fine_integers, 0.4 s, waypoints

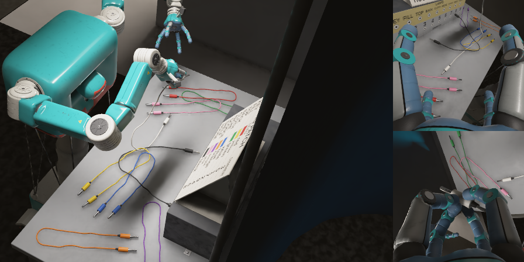R 422 124 348, 32 63 -71, -87 -12 -49, 10, tips 0 -8 118, 17 0 122, 0 15 121, -3 0 115. L 291 350 298, 42 -82 -39, -23 -51 83, 126, tips 0 73 123, 73 0 123, 0 -73 123, -73 0 123. Base. Camera 889 -1085 1513, -19 64 -74, 90 42 13
42170,12406,34812,-19077,14062,1622,963,0,-822,11772,1675,0,12175,0,1481,12145,-310,0,11544,29134,35004,29806,20216,172,6002,12610,0,7270,12313,7281,0,12308,0,-7277,12310,-7279,0,12308,0,0,0

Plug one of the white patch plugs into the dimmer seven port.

43793,5263,37796,-16551,17069,84,0,0,-341,11486,-589,0,10813,0,-689,10786,356,0,11079,29131,34996,29808,20222,167,6016,12610,0,7274,12311,7281,0,12307,0,-7281,12308,-7280,0,12308,12,1,0
